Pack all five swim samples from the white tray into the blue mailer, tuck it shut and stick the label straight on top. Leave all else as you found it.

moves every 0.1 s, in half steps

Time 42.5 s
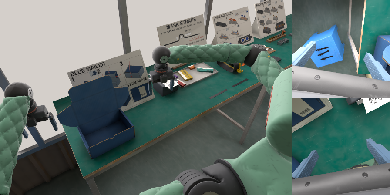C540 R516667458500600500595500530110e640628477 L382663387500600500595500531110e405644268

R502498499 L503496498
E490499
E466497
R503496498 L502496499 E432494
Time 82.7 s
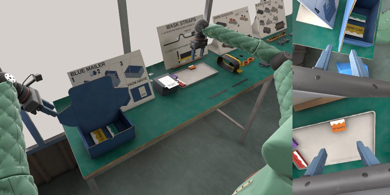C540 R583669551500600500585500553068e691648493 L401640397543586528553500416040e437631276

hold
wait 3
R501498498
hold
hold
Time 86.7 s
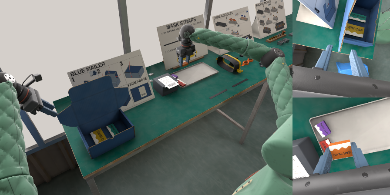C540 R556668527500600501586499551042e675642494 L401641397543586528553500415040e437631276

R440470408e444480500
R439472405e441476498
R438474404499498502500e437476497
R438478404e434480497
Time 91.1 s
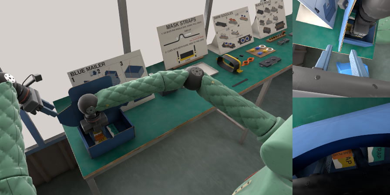C540 R437691401500600500585500553042e557637445 L401641397543586528553500415040e437631277

hold
hold
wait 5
R504496501
hold
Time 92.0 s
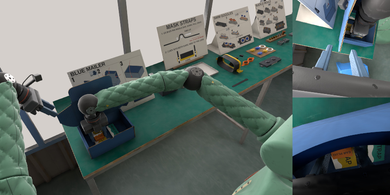C540 R437691401500600500585500553052e557637445 L401641397543586528553500415040e437631277

hold
hold
R502470497
R504442498e492480478
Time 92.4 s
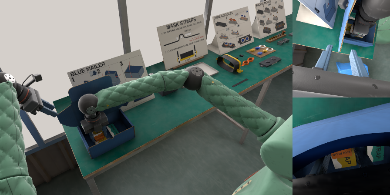C540 R437689401500600500585500553052e557636444 L401641397543586528553500415040e437631277

R508412499
R519400502
R549412515500498500500
R581436530500496500500
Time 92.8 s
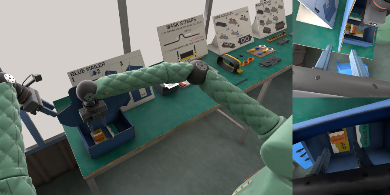C540 R442671402500600500584500554052e562627444 L401641397544586528553500415040e437631277

R598456543500496500500
R601464545500496500500e575484563
R603468549500494500500e578488563
R602470551e578494560
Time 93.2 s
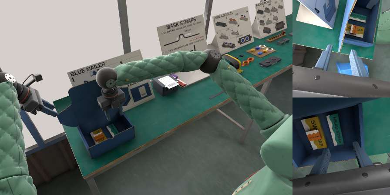C540 R462663411499600500582500557052e580621458 L401641397543586528553500415040e437631277

R600472557498496499500e578500560
R598474563498494499503e578502556
R594476568
R591478573501496498500
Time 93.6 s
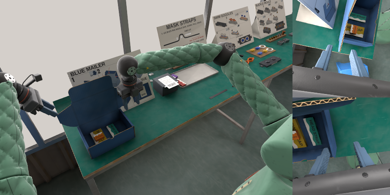C540 R481658424499600500580501559055e599619471 L401641397543586528553500415040e437631277

R586480579501494498500
R582480584e575516543
R575484586498496499500e572516538
R574488590498496499500e572518535
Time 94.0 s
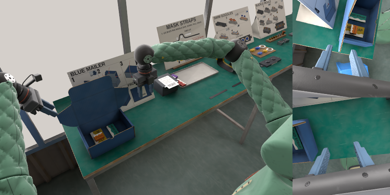C540 R498655441500600500578500562055e617621480 L401641397543586528553500415040e437631277

R570494592500494500500e566526533
R568496595501494498500e562528531
R562500596501494498500e559530528
R561504595500496500503e556530526
